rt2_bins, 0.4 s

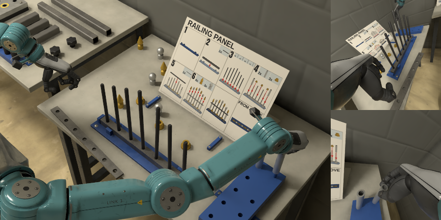R 731 -505 170, 20 27 -94, 80 -60 0, 12, tips 15 31 124, 25 57 126, 7 60 125. L 456 148 171, -15 -21 -97, -82 58 0, 23, tips 17 -20 107, 16 -74 108, 6 -43 74. Base. Camera -44 -760 1117, 51 47 -73, 67 -74 0

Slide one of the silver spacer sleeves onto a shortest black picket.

0 110 144 156 129 129 145 254 129 132 127 128 127 127 127 126 127 128 128 128 128 128 128 193 128 128 128 128 128 128 128 128 128 128 128 128
